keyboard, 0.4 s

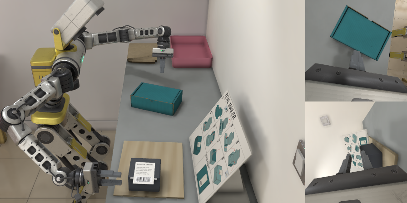R -124 905 910, 100 0 -5, 0 100 0, 30. L 53 840 1658, -4 91 -42, -99 0 10, 0. Base. Camera 1001, 0 53 85, 100 0 0

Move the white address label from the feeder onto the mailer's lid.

R> d11 f8 s1
